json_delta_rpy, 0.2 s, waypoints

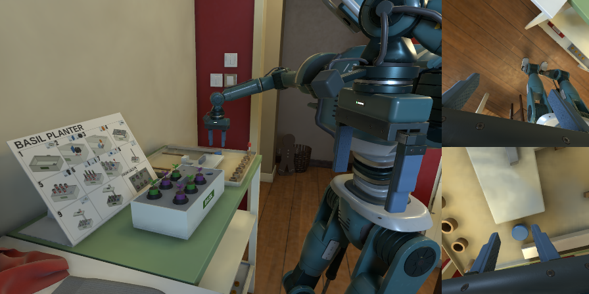R 358 -568 83, 0 0 -100, 89 -45 0, 50. L 253 330 293, 0 -1 -100, 0 -100 1, 110. Base. Camera 490 643 447, -12 -95 -30, -99 12 0

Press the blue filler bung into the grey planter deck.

{"right": {"position": {"x": -7.1, "y": -25.3, "z": -30.0}, "rotation": {"roll": 0.1, "pitch": 0.2, "yaw": 0.4}}, "left": {"position": {"x": -0.8, "y": -0.8, "z": -0.3}, "rotation": {"roll": 0.6, "pitch": -0.1, "yaw": 0.0}}, "base": {"forward": 0.0, "left": 0.1, "turn_left": 0.0}}
